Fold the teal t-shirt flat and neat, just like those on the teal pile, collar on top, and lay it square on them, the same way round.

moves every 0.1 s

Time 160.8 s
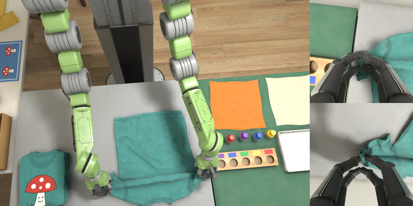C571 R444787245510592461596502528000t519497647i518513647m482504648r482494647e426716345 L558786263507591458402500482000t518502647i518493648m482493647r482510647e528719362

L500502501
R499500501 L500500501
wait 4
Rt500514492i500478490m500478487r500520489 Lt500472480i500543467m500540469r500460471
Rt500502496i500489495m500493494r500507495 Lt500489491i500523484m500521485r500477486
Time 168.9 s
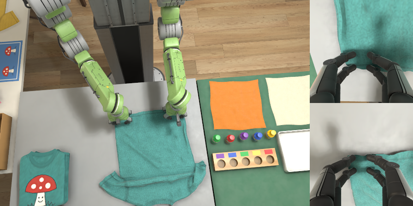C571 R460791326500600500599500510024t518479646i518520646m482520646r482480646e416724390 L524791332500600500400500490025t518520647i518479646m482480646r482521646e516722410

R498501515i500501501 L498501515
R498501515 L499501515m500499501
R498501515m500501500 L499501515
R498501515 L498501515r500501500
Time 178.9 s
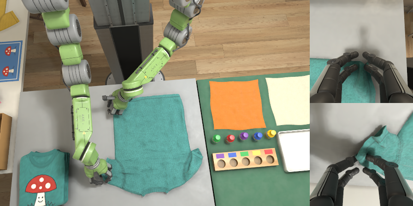C571 R442789257512593464595500531015t518487647i518518646m482510647r482487647e424721355 L448789341453588493486501599008t518510647i518485647m482484647r482514646e525725405

Rt500505500i500496500m500494499r500505500 Lt500495500i500506500m500506500r500495500
Rt500505500i500496501m500494500r500505500 Lt500495500i500506500m500506500r500495500
Rt500505500i500496500r500505500 Lt500495500i500506500m500505500r500496500
Rt500505500i500495500m500495500r500506500 Lt500495500i500506500m500506500r500495500
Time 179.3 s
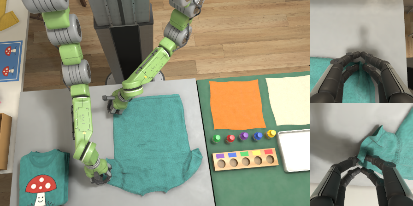C571 R443789258512593464595500531004t518493647i518514647m482505648r482491648e424721356 L448789341453588493486501599000t518504647i518491648m482488647r482510647e525725405

Rt500506500i500495500r500507499 Li500507499m500502499r500495500
Rt500506500i500495500r500508499 Li500509498r500495500
Rt500503499i500497499m500495498r500505498 Li500509498r500494500
Rt500515492i500479491m500477488r500523488 Lm500501500r500494500
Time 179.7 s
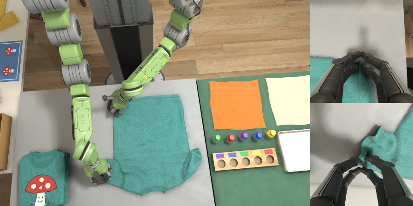C571 R442789258512593464595500531001t518496648i518514647m482505648r482493648e424721356 L448789341453588493486501599000t518504648i518492649m482487647r482505647e525725405

Rt500526483i500464478m500462473r500538474 Lm500501500r500494500
Rt500533477i500455468m500454462r500546463 Lt500488494i500517492m500512495r500489494
Lt500478487i500532481m500528486r500475484
Lt500468478i500544466m500541472r500463470
Lt500467476i500547462m500544469r500459467
Li500547461
hold
Lr500460467
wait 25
R499503501 L501503501
hold
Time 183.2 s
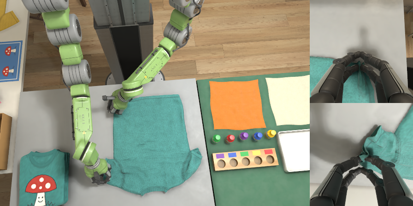C571 R442789258512593464595500531000t518497647i518513647m482503648r482494648e424721356 L448789341453588493486501599000t518502647i518493649m482488646r482503646e525725405

hold
hold
L501503502501500499500
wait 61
R500502501
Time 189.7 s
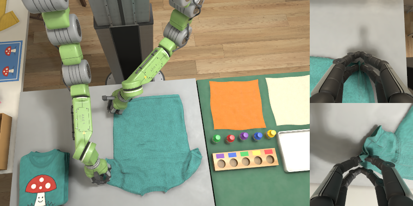C571 R442789258512593464595500531000t518497647i518513647m482503648r482494648e424721356 L448789341454588493486500599000t518502647i518493649m482488646r482503646e525725405

R500498501 L501501501
R500492501500501500500 L501498501
R502484501t500529479i500458472m500458466r500542467 L502494501500500501500
R504478501500501500500t500524485i500465480m500465475r500536476 L502491501
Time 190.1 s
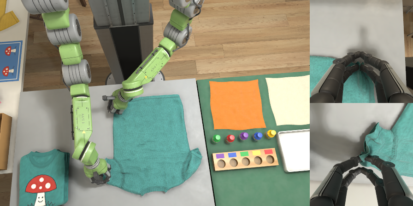C571 R443785257512593464595500530000t518497647i518513647m482503648r482494648e424721356 L449787341453588494486500599000t518502647i518493649m482488646r482503646e525725405

R505478503501502500500t500518490i500473487m500473484r500527484 L503489501500500501500
R506478502t500516491i500476489m500475486r500525486 L504490501500500501500
R508479502500501499500 L504490501500500501500
R510480502500501499500m500474485 L504490501500500501500
